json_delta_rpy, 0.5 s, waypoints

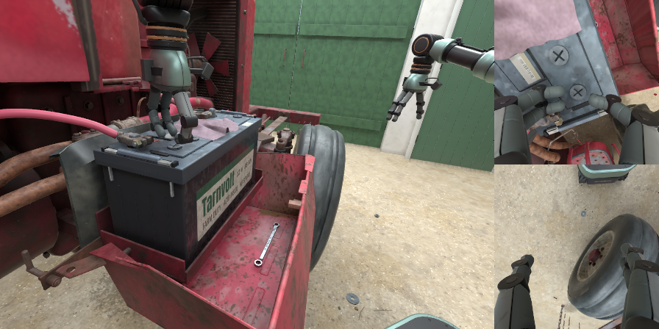R 544 -237 843, 0 0 -100, 0 100 0, 126, tips 0 -75 146, 12 74 147, -12 74 147. L 382 616 865, 0 0 -100, -95 -30 0, 31, tips 0 25 130, 12 -24 131, -12 -23 131. Camera -60 674 1010, 83 -39 -40, -40 -92 6

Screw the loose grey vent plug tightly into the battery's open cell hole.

{"right": {"position": {"x": 0.0, "y": -0.1, "z": 0.1}, "rotation": {"roll": 0.1, "pitch": -0.1, "yaw": 0.0}}, "left": {"position": {"x": -1.6, "y": 1.8, "z": -0.4}, "rotation": {"roll": 0.0, "pitch": -0.3, "yaw": 59.6}, "thumb": {"thumb_x": 0.0, "thumb_y": 0.2, "thumb_z": 0.0}, "index": {"index_x": 0.0, "index_y": 0.4, "index_z": 0.4}, "middle": {"middle_x": 0.0, "middle_y": -0.1, "middle_z": 0.4}}}
